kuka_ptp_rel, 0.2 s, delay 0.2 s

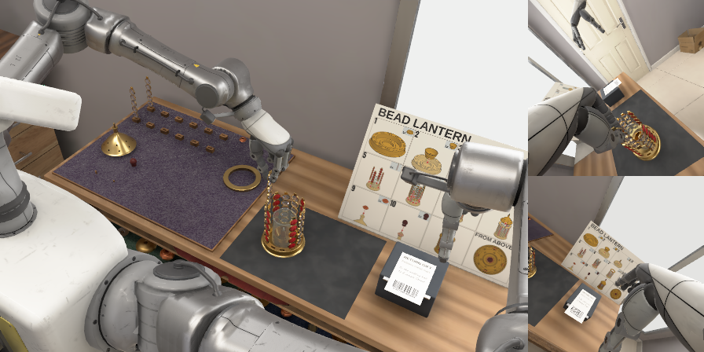R joints 62 121 -60 109 -71 51 -172, 475 -499 322, 0 0 -100, 100 0 0, 104, tips 9 -10 133, 25 112 135, 6 113 135, -11 113 131. L joints 102 38 -92 105 114 -32 -16, 564 -111 191, 0 -6 -100, 5 100 -6, 0, tips 17 -41 134, 18 -56 135, 7 -49 68, -11 -47 60. Torso joints 679. Base. Camera -176 -509 939, 65 37 -67, 50 -86 2

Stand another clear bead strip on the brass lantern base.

R: PTP_REL {A1 -0.01, A2 -0.04, A3 0.06, A4 0.04, A5 -0.09, A6 0.03, A7 0.11}
L: PTP_REL {A1 -1.08, A2 -0.71, A3 -1.01, A4 -0.24, A5 -1.59, A6 1.22, A7 0.38}
